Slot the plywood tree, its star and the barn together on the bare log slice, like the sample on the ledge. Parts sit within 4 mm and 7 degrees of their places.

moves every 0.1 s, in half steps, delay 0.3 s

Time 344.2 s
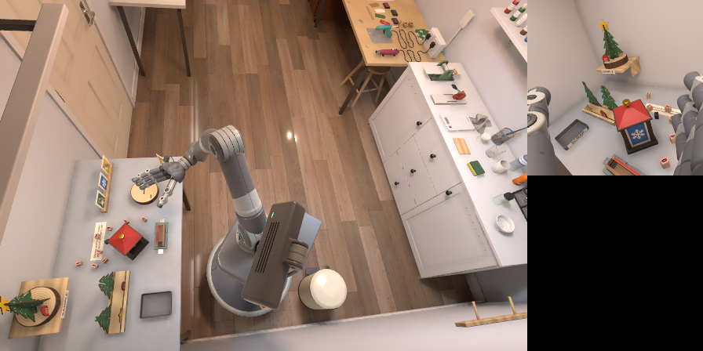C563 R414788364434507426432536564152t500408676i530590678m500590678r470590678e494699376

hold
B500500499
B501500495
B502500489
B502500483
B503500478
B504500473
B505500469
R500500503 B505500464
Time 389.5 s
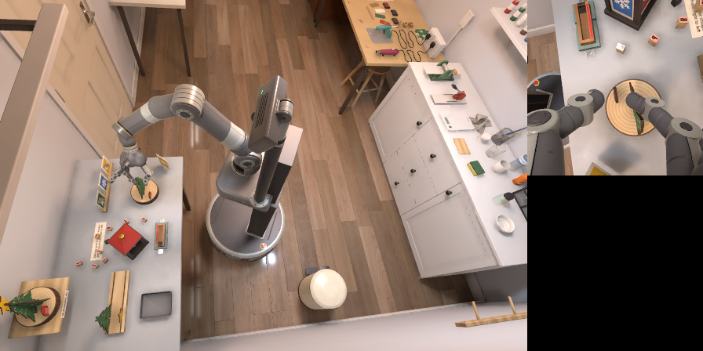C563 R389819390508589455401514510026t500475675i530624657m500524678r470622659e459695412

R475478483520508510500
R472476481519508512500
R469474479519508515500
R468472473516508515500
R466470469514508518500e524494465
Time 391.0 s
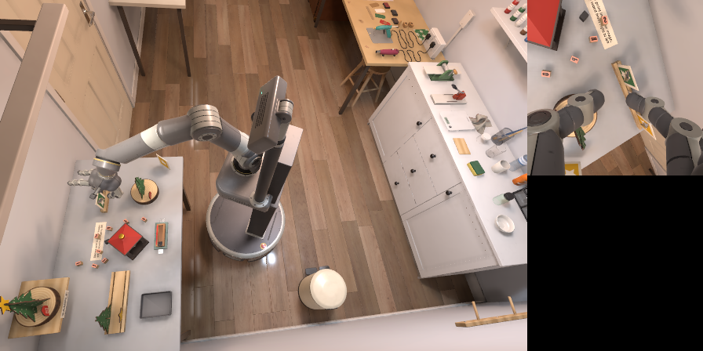C563 R362797364461592491412466532026t500475675i530624657m500524678r470622659e476690389

R474470412489498522500
R478472410486496522500
R483476404484494521500
R486480399484494518500
R493484397481492515500
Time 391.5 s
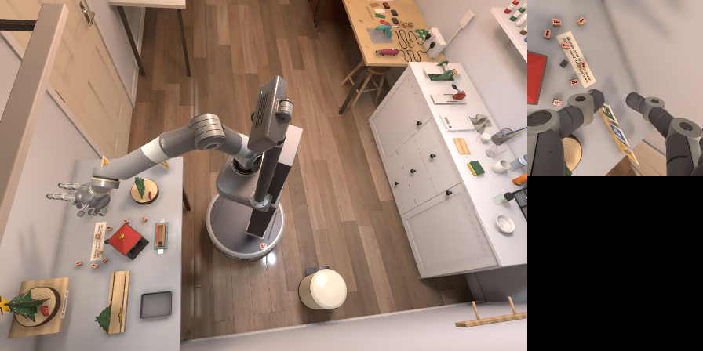C563 R353787338442580483421450536026t500475675i530624657m500524678r470622659e478692380

R498488393479490514500
R503494397480488513500
R507500395480486510500
R513506397481486505500
R519512399480486503500
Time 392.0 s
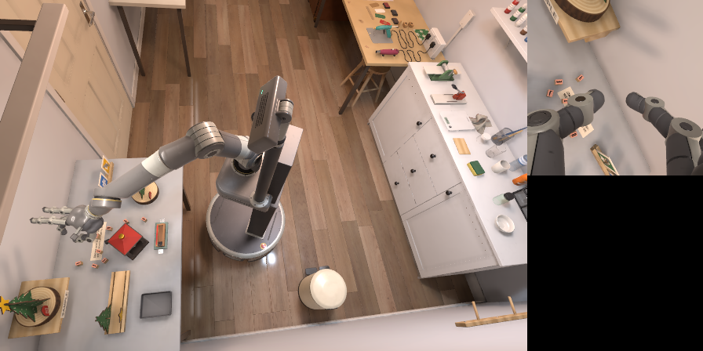C563 R351783309434567466425446538026t500475675i530624657m500524678r470622659e476695375

R523518400479484501500
R528524401480484500500
R531530406482484497500
R536538407482482494500
R537546412483482492500
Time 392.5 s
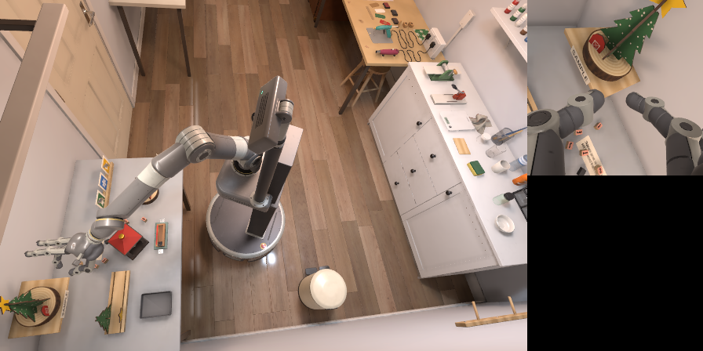C563 R357787280438557446422451538026t500475675i530624657m500524678r470622659e466701374

R539552419484482491500
R545558424488482489500
R542562431488482489500
R534560448490486490500
R524554468494490491500
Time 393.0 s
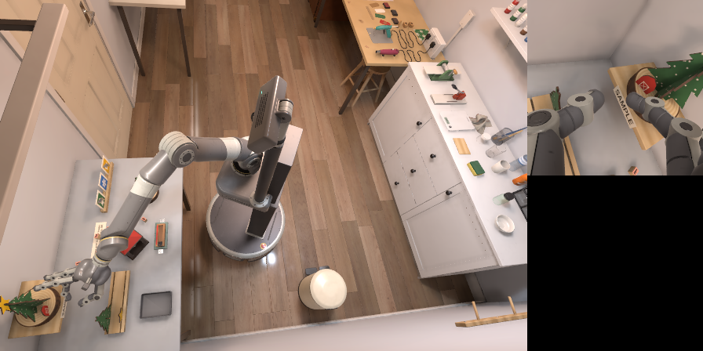C563 R368800256452554430413462531026t500475675i530624657m500524678r470622659e451714375

R525548474496490492500
R524546475496492492500
R511530486
R504510495498498499500
R503498500
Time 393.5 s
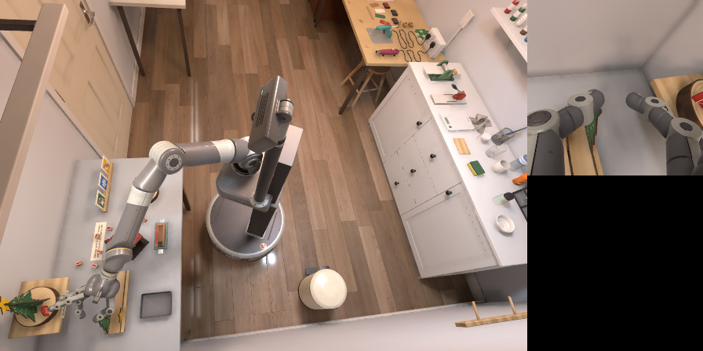C563 R376814245464553424407471524026t500475675i530624657m500524678r470622659e440729374

hold
R502502501t500503500m500497500r500502498
R502512501t500504500m500496500
R502524501
R502534501t500504500m500496500r500503497
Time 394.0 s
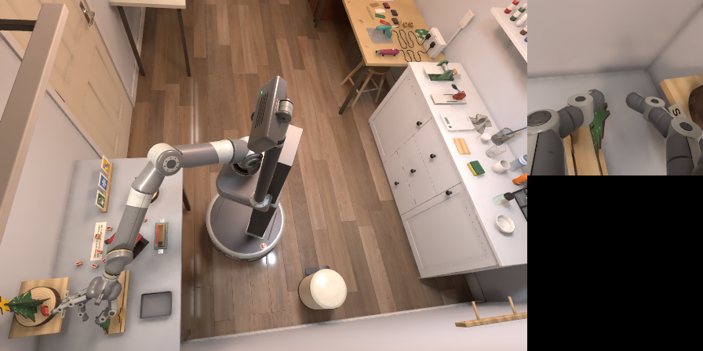C563 R376816244465553423407472523025t500475675i530624657m500523678r470622659e439730375

R502536501t500504500m500496500
R500532503t500504500m500496500
R500524503t500504500m500496500
R499512502t500504500m500496500
R500504500t500504500m500496500
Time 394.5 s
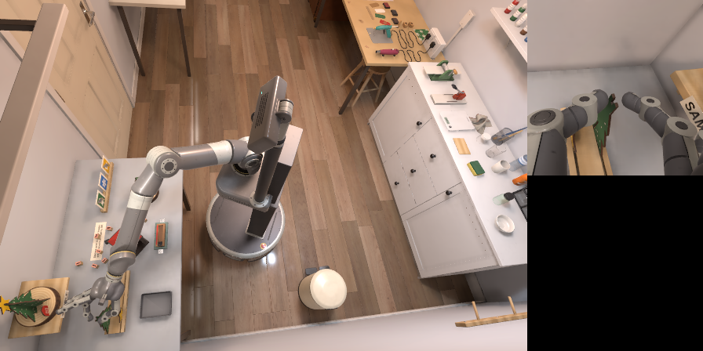C563 R377824244465553423407472523013t500481675i530624657m500517678r470621661e436736375

Rt500504500m500496500
Rt500504500m500496500
Rt500504500m500496500
Rt500502499m500496498
Rt500508496i500497503m500485493r500501499
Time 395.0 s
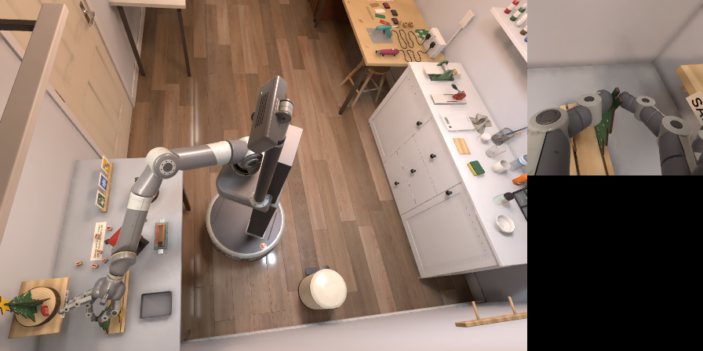C563 R377826244465553423407472523004t500485675i530624657m500513678r470621661e435737375

Rt500515492i500494505m500474486r500497502
Rt500518491i500492506m500472485r500494505
Ri500492506r500493505
R500498500500500500500i500492506r500495504
Ri500492505r500496503
R502498501500498500500i500492505r500494504
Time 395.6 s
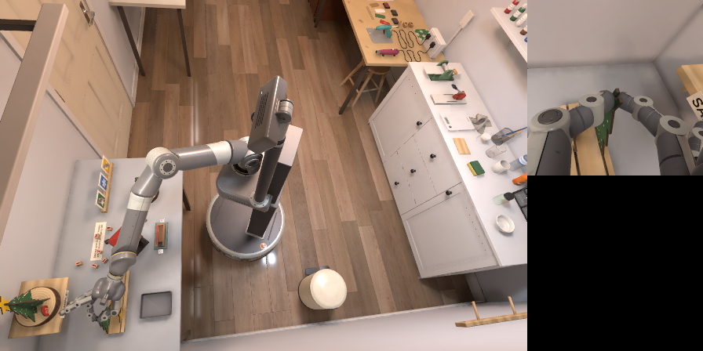C563 R377826244465553423407472523000t500488674i530618662m500510677r470614666e435737375

R499498502501494496500i500492505r500497502
R497496500502490491500i500493504
R494496501502482487500i500493504r500499501
R496494502503476482500i500493504
R493482502502474481500
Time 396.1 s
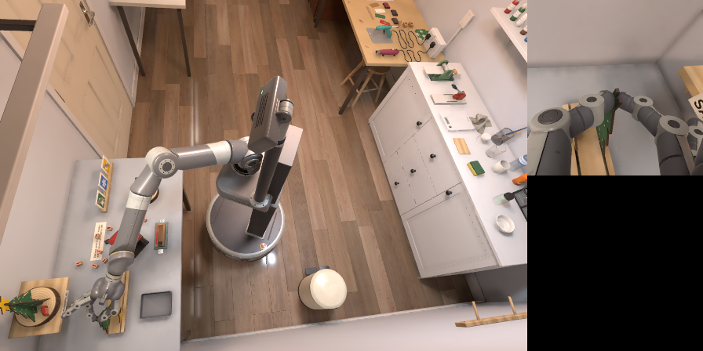C563 R377826244470555422405475518000t500488674i530606670m500510677r470608671e434739376

R495464504501476483500i500495503r500500499
R498432503501486488500i500495503r500501499
R497406510501498496500r500500499
R493404532500512500500r500495503
R484420558500522500500
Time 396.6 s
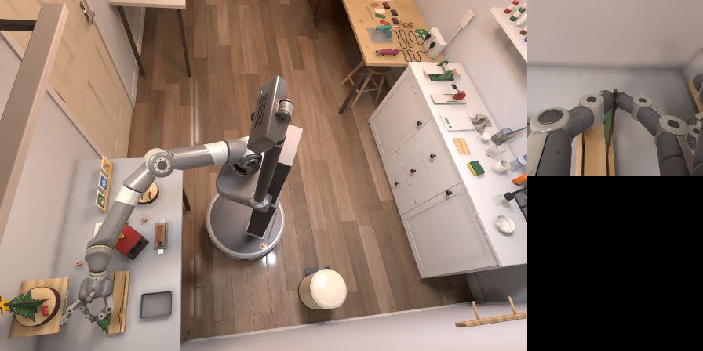C563 R376818244495559420401489499000t500488674i530597675m500509677r470606671e430745380

R474440578500530500500r500493504
R471458588500534500500r500497502
R471468594501536498500
R470472595500536497500
R472474597500536500500
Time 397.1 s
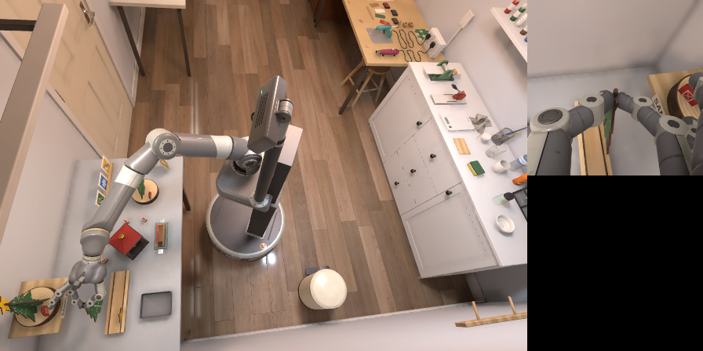C563 R370798261477559423403489521000t500488674i530595676m500509677r470600674e438722391

R473478598500536500500r500501499
R482476597501536498500
R488476602501536498500
R495476602500534500500r500499500
R501478601502532501500r500497501
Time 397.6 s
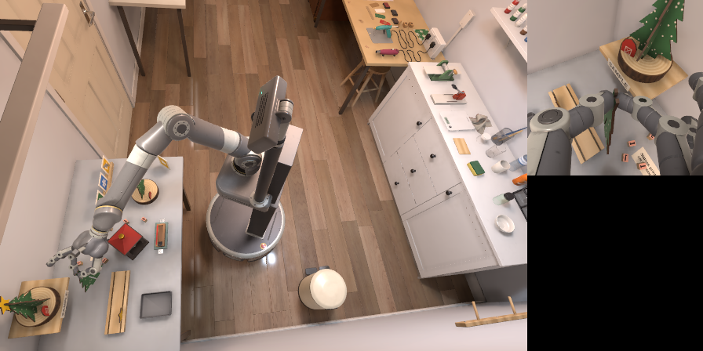C563 R363792285455559433414491550000t500488674i530595676m500509676r470600674e448706399

R505478602503532500500
R512478600501532498500r500496502
R515480602501530498500
R518482602501528498500
R522482600500528500500
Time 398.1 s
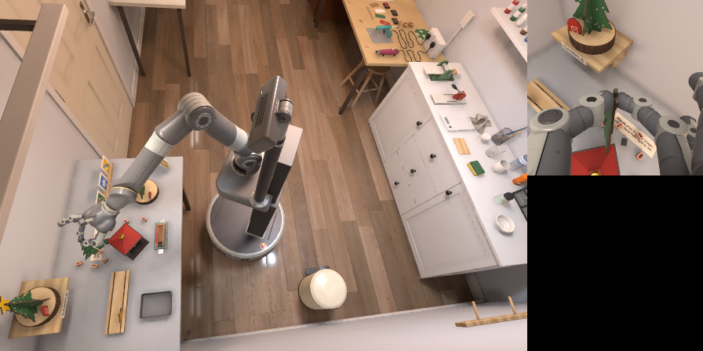C563 R363785317435559452436491576000t500488674i530595676m500509676r470598675e472689401

R525482599500526500500
R527484601503526500500
R529484600501526498500
R534484601501526498500
R533486603501524498500
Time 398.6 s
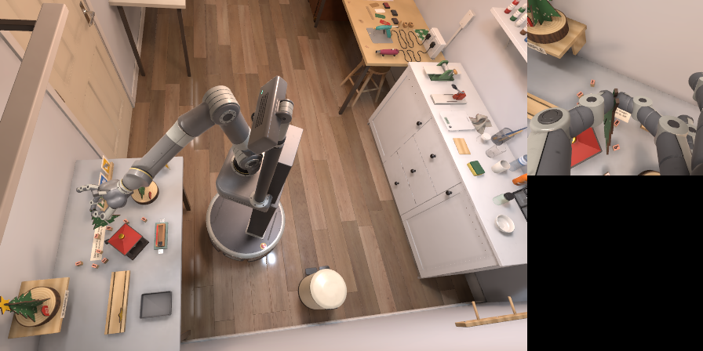C563 R368780342426559468455492589000t500488674i530595676m500509676r470596676e488682402

R529488600501524498500
R529488597503526500500
R530488596503526500500
R530488596500524500500
R526498588500522500500
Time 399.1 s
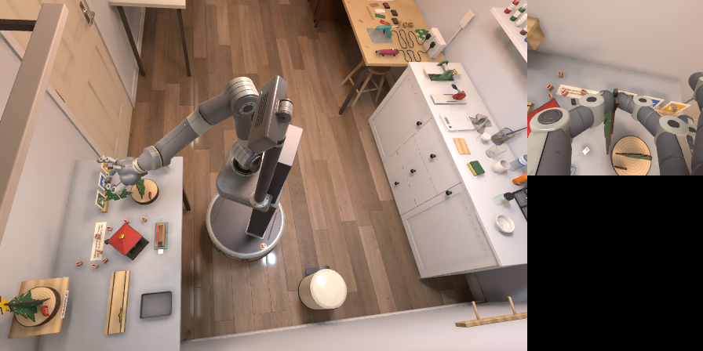C563 R376775371421559486478493597000t500488674i530595676m500509676r470596676e505678410

R523510573501518498500
R513526542501512498500
R502534514
R497524500
R500508497
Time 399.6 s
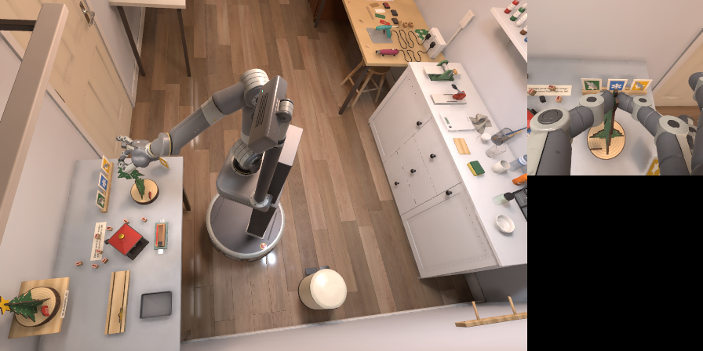C563 R384775395420560502498493600000t500488674i530595676m500509676r470596676e516677419

hold
hold
R498516499504502501500
R497532500507506500500
R498546499
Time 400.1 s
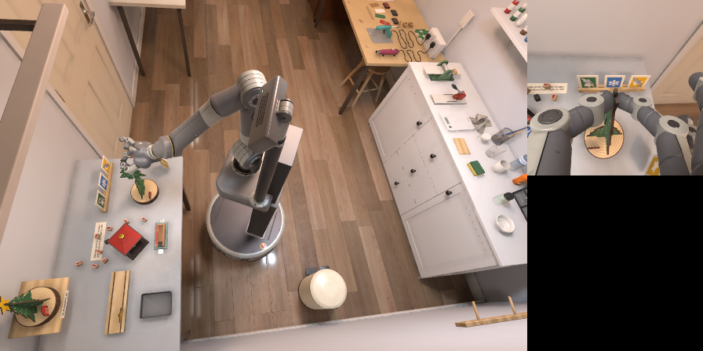C563 R384779395420560503499493600000t500488674i530595676m500509676r470596676e514677418

R498552499
R499554502
R500552500
R503546500
R502534501t500517492m500475487r500499500e473506472
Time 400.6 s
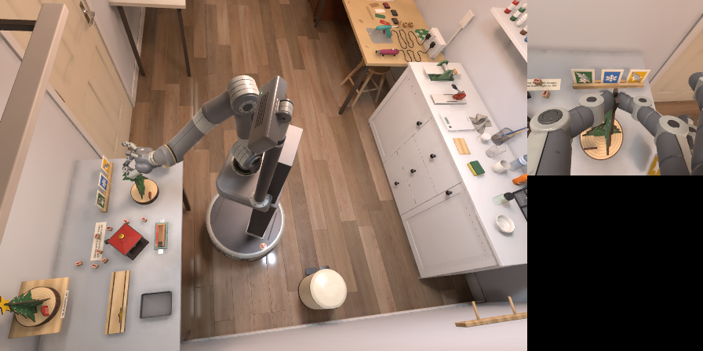C563 R383791395420559507501489599000t500488674i530595676m500509676r470596676e504678410

R502518501
hold
hold
hold
R499514502
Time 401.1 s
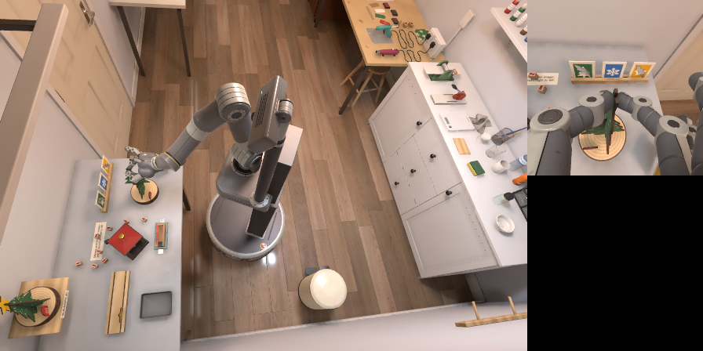C563 R384799395420559507501489599000t500488674i530595676m500509677r470594676e498679404

R499528502
R500538500
R502540501
R503542500
R503542500
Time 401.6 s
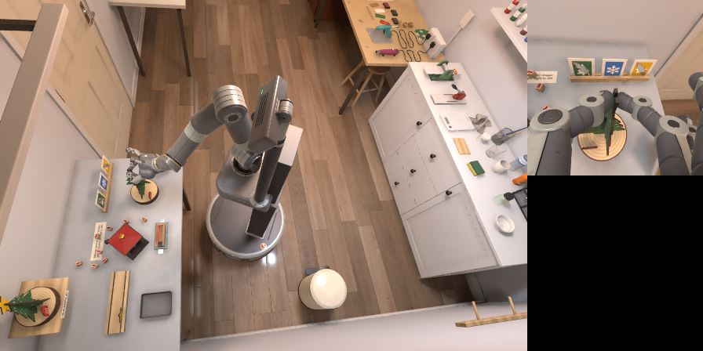C563 R383803395420559507501489599000t500488674i530595676m500509677r470594676e495680402

R503542500
R503540500
R502536501
R502530501
R502518501
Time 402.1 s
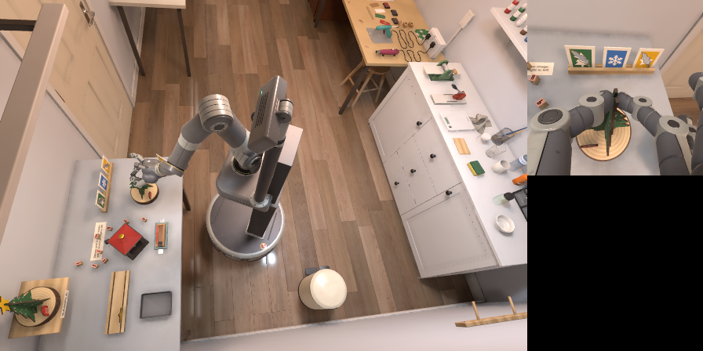C563 R384816395420559507501489599000t500488674i530595676m500509677r470594676e482686394

hold
hold
R497500500
hold
R500500500
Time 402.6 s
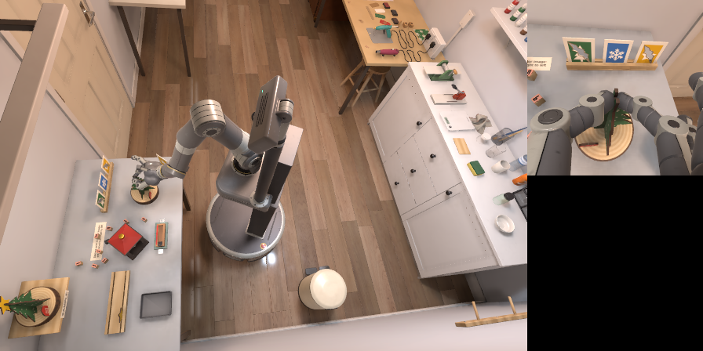C563 R384820395420559507501490599000t500488674i530595676m500509677r470595676e478688392

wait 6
Rt500509496m500487494
Rt500501500m500499500
R500502500t500498500m500501500
Rt500497500m500502500
Rt500496500m500503500
Rt500496500
Rm500502500
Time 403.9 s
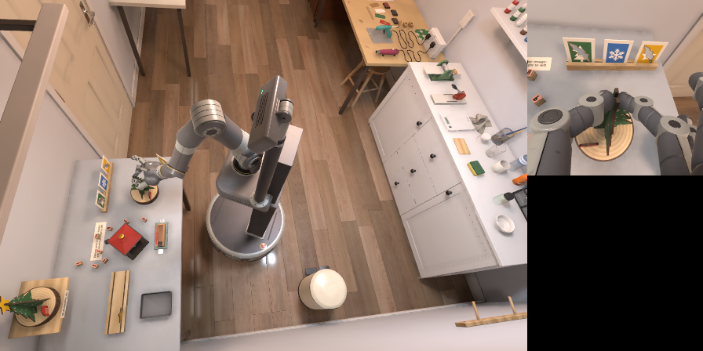C563 R384820395420559507501489599001t500487675i530595676m500511677r470594676e478688392

Ri500515492m500503500r500515492
Rt500498501i500517491m500504501r500517491
Rt500498501i500521487r500517490
Rt500498501i500515489r500516489
Ri500512490r500514489
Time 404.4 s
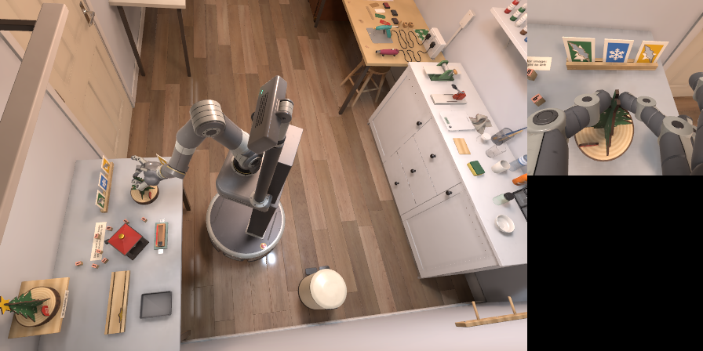C563 R384820395420559507501489599008t500483675i530597675m500514677r470597675e478688392

Ri500509493m500501500
Rt500499500r500506495
Ri500503498
R502490501t500494500m500506500
R502470501t500494500
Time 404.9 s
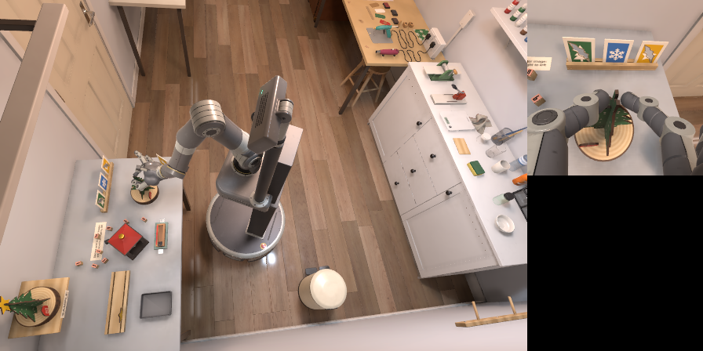C563 R384820395420559507501489599013t500481676i530623658m500517678r470622659e478688392

R500448493500498500500
R499432479500494500500
R499444452498486499500
R499474422498476499500
R498498403500470500500
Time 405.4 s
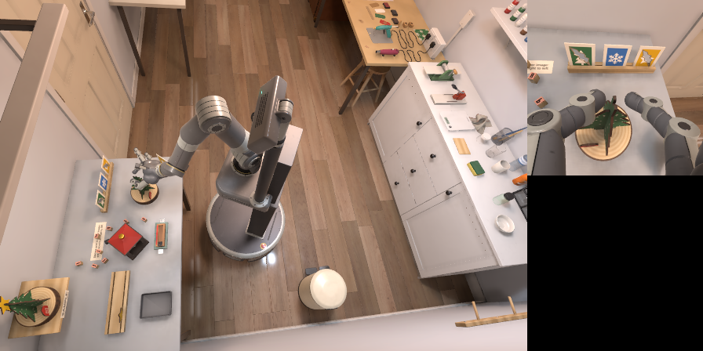C563 R384812394420559506500489599024t500475676i530625657m500523678r470625657e488683398

R500506397500468500500
R502506398500466500500
R502506398498466499500
R502508398497466500500
R502506398497466500500
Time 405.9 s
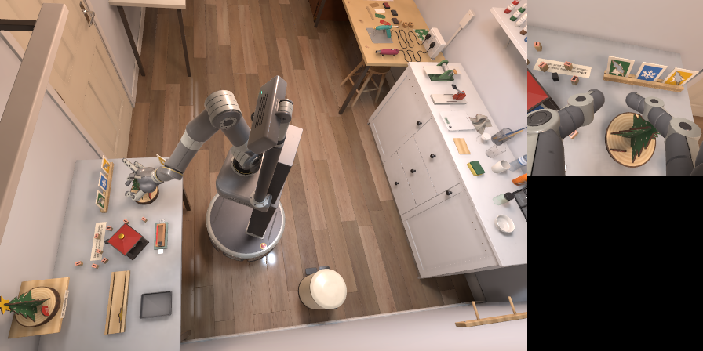C563 R384807370421560487476490596025t500475676i530625657m500524678r470624657e489683397

R502506398498466499500e475512483
R501506400498466499500
R503508397498466499500
R502508398498468499500
R501506400497468500500
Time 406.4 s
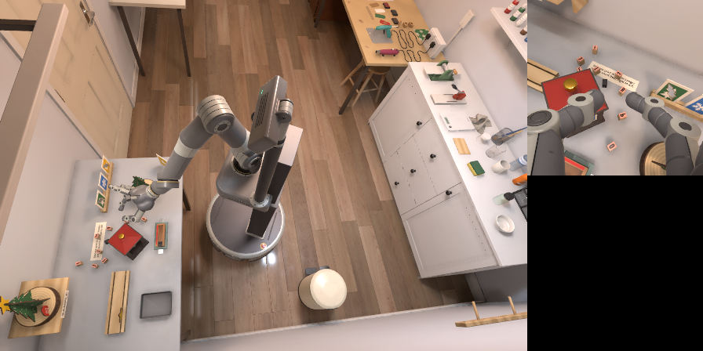C563 R385809342429560462447490584026t500475676i530625657m500524678r470624657e482686393

R499508399498466499500
R499508399498466499500
R499506399498466499500e445532496
R500506397498466499500e441538498
R500508397498466499500e431546508
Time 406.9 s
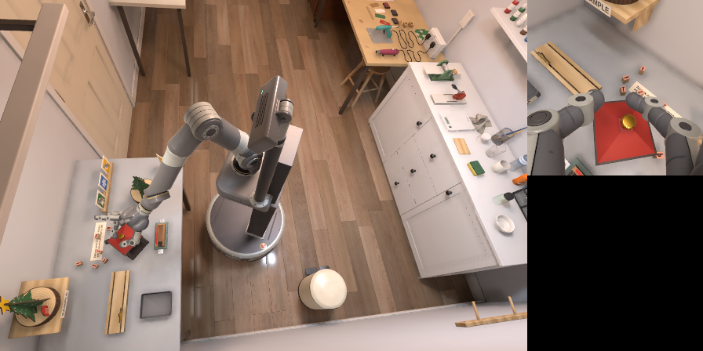C563 R386811313445560442424491564026t500475676i530625657m500524678r470624657e470692390

R499508409498470499500e427550517
R498504423497476500500e429550524
R501504433497478500500e429556531
R501506443498480499500e424566540
R497506458498486499500
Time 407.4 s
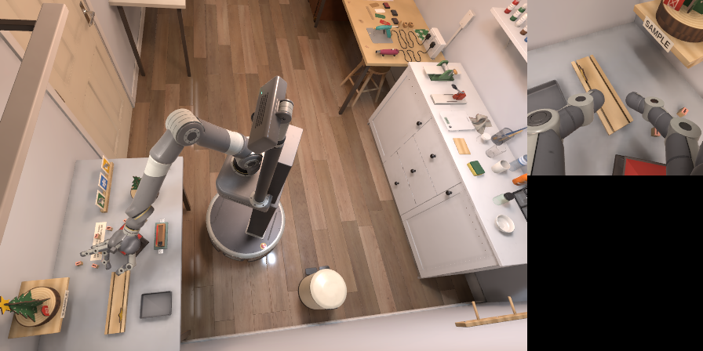C563 R386813285465560429408492538026t500475676i530625657m500524678r470624657e453704392

R500506467498490499500
R500504470498490499500
R493500472497490500500
R492500474497492500500e455580529
R503502470500490500500e467568510
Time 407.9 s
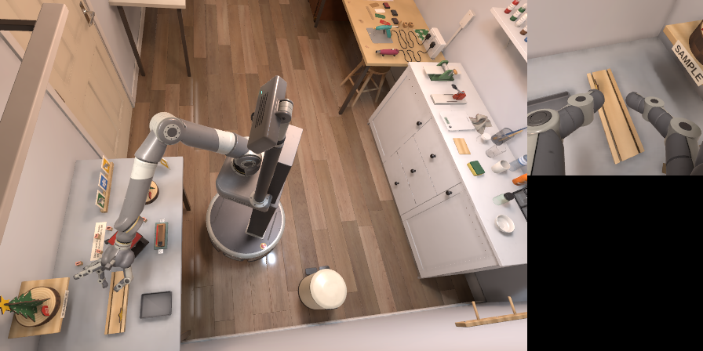C563 R387815272476560424403492525026t500475676i530625657m500524678r470624657e433725405

R502514461500488500500e472572491
R497530445498482499500e475584471
R499544432498480499500e477602455
R501562436500480500500
R502580448499484502500
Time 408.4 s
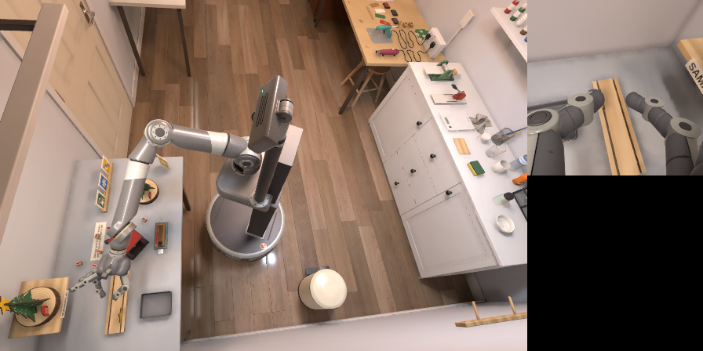C563 R386817262484560422401492514026t500475676i530625657m500524678r470624657e423747405

R498588466499488502500
R500584480499494502500
R500566493499498502500
R501546498
R500522500
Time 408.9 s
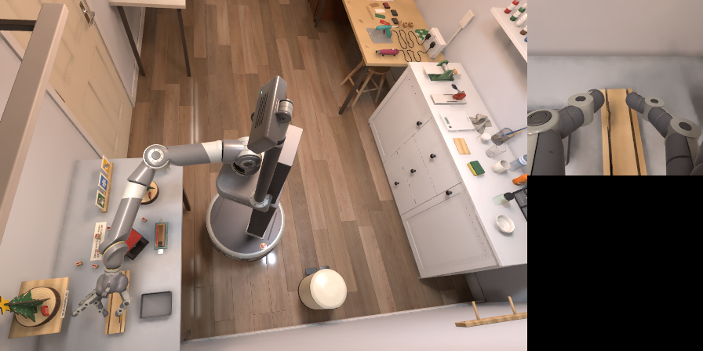C563 R386837248497560420400493499026t500475676i530625657m500524678r470624657e421774394

hold
hold
hold
hold
hold
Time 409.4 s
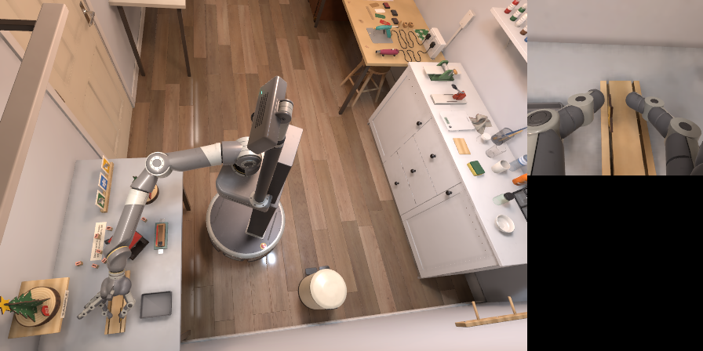C563 R387845247497560420400493499026t500475676i530625657m500524678r470624657e421778393

R500518503t500505500m500495500
R500538503
R500544500m500495500e504534498
R501536498t500505500m500494500e504534498
R502520501t500505500m500495500e501518498
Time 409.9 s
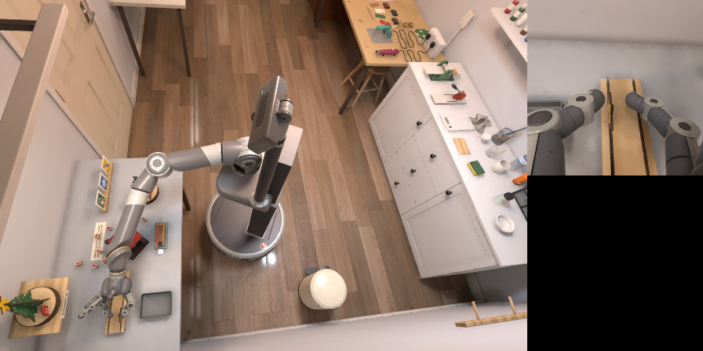C563 R387849248497560420400492499020t500477676i530625657m500521678r470624657e421780392

Rm500494500
Rt500505500m500494500
Rt500505500m500494500
R500500500m500494500
Rt500505500
